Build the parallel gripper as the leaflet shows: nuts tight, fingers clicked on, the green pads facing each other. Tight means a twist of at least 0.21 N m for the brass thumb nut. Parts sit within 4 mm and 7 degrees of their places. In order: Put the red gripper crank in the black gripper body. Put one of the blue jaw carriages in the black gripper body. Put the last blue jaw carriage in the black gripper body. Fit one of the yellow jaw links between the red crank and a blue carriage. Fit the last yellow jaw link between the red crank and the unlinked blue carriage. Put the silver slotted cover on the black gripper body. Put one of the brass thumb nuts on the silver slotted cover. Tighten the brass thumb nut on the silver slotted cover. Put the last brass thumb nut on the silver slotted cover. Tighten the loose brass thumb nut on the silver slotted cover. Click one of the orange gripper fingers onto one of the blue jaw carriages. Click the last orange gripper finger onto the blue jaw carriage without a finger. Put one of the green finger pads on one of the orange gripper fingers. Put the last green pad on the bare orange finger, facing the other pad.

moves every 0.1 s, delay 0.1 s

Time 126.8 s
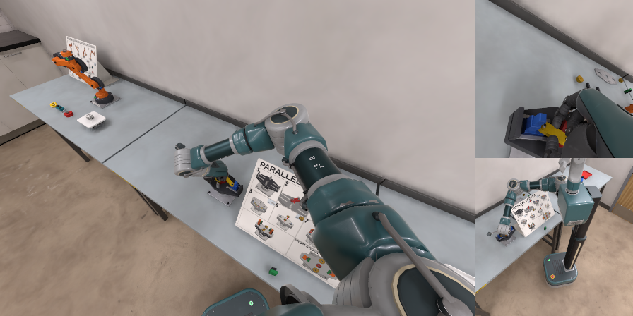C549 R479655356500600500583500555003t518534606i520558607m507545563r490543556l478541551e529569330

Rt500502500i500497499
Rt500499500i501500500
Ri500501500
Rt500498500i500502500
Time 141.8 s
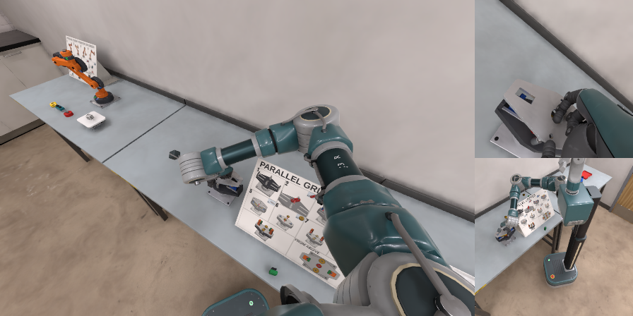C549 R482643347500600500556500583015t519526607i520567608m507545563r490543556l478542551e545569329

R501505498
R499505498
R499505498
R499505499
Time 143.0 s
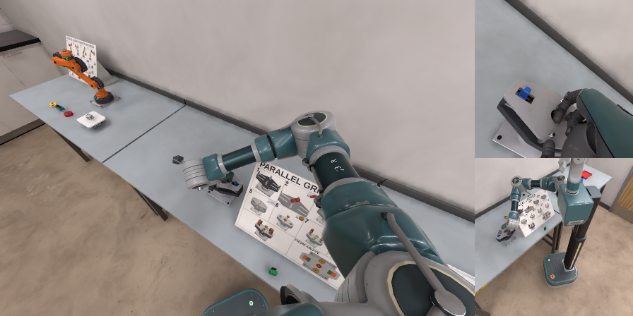C549 R482650347499600501558500582015t520526607i520568608m507545563r490543556l478542551e545573328

hold
hold
R499499499
hold
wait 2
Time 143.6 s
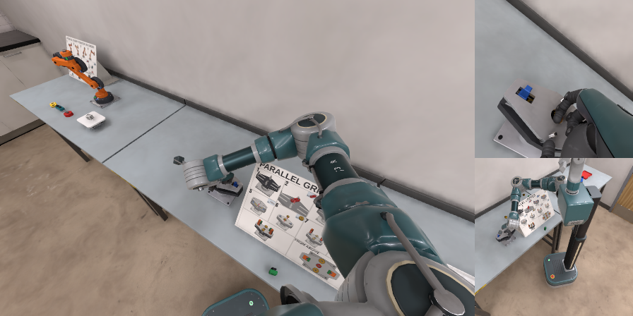C549 R482651347498600501558501581015t520526607i520567608m507545563r490543556l478542551e545574328

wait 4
Rt503515494i500484492
Rt501506498i500494498
Rt500499500i501500500
Ri501501500
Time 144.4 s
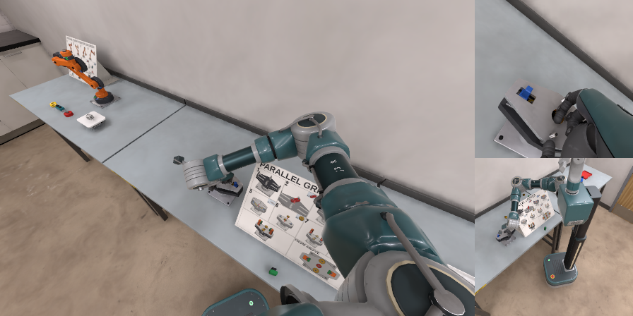C549 R482651347497600501558501581015t519526607i519568608m507545563r490543556l478542551e545573328

Rt500497500i501502500
Rt500496500i500503500
R500500499t499494500i499505500m500500501r500500501l500500501
Rt498495499i498505499m500499505r500500503l501499504
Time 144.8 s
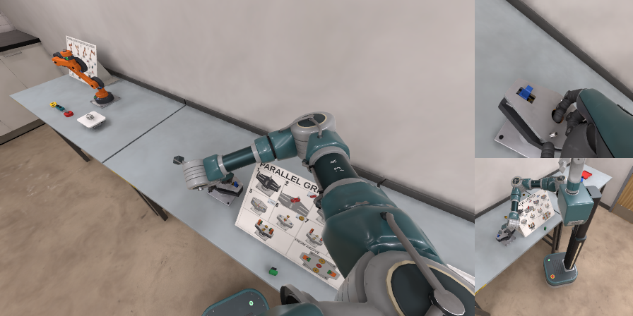C549 R482651347498600501558501581020t520523607i520570609m507545563r490543556l478542551e545573328

Rt497497499i497503499m499499506r500499503l500499503
Rm499500506r500498506l501498505
Rt499500500m500500506r500499504l500500503
Ri499500500m500500505r499500504l500500503
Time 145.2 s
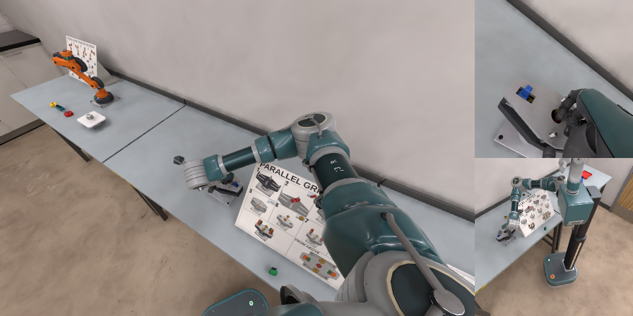C549 R482651347498600501558501581025t517519606i517574608m506544569r490541560l478540555e545574328

Rr500500502l500500502
R500500498r500500502
Rm500500501
R500488498r500499501l501500501
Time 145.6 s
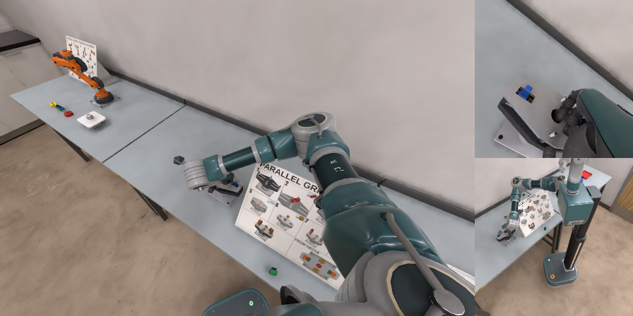C549 R482651347498600501558501581025t517519606i516574608m506544574r490541564l478540558e545574328

R502474501500501499500r500499501
R516472513500509499500l501499501
R534480526500518499500r500500501
R547490536500525499500
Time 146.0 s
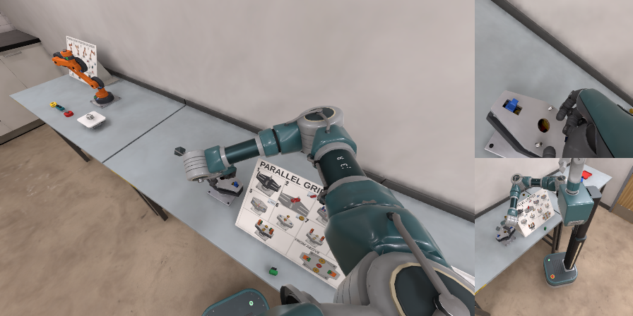C549 R485644349498600501562501579025t517519606i516574608m506544574r490540566l479540559e547570329

R551496539500527499500
R552499536499527499500
R554499532499525499500
R558499526500521499500
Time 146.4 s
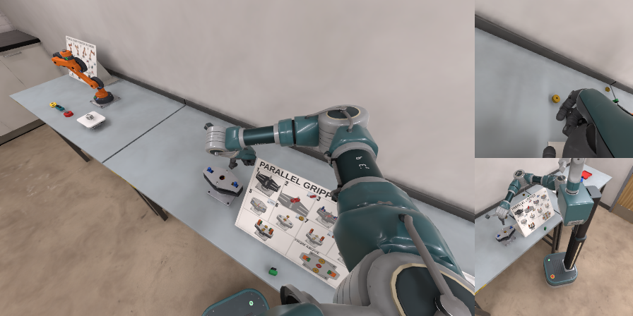C549 R508641365499600500588501547025t517519606i516574608m506544574r490540566l479539560e558568327

R562500519500517499500
R564500511500512500500
R564499506500509500500
R564499499501505499500
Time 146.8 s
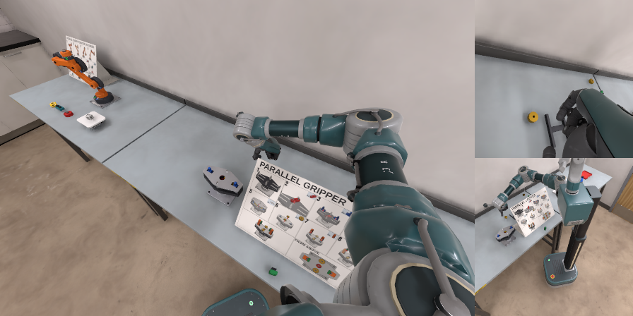C549 R533641372499600500596501527025t517519606i516574608m506544574r490540566l479539560e571566322

R564499495501503499500
R564499491
R564499491
R564499490
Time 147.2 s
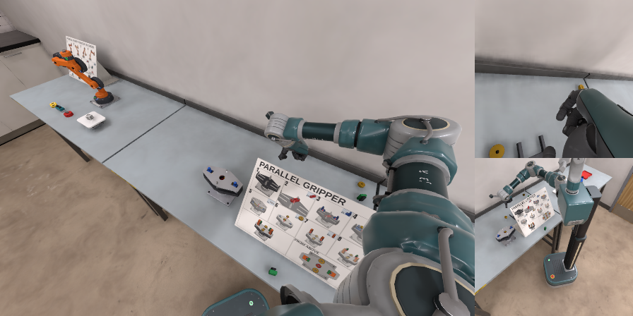C549 R560641370500600500597500523025t517519606i516574608m506544574r490540566l479539560e588563311

R564499490
R564499490
R564499490
R564499490
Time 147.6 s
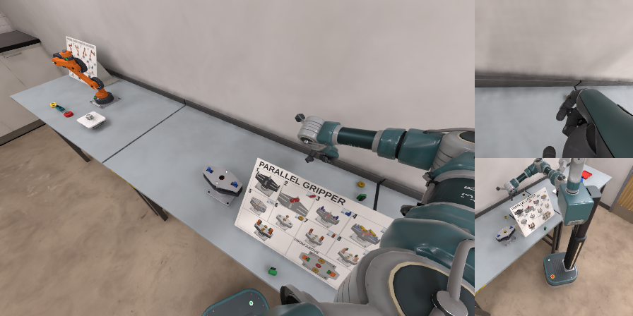C549 R586641366500600500597500523025t517519606i516574608m506544574r490540566l479539560e602560298

R564499490
R564500491
R564502490
R563509490
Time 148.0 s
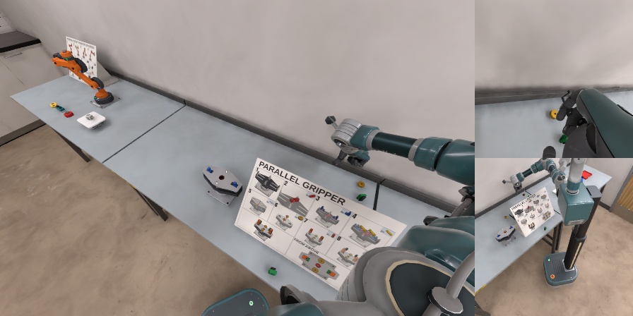C549 R609641362500600500597500523025t517519606i516574608m506544574r490540566l479539560e610558285

R560517490
R550529492
R538537493
R523540495
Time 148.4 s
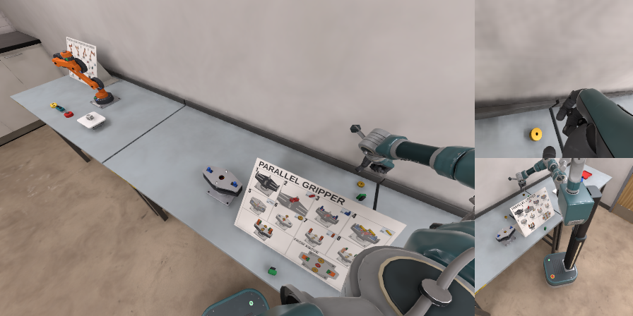C549 R634648358500600499597500523025t517519606i516574608m506544574r490540566l479539560e611557281

R512538497
R504533498e487512522
R500525498e488510519
R499513499e493508510
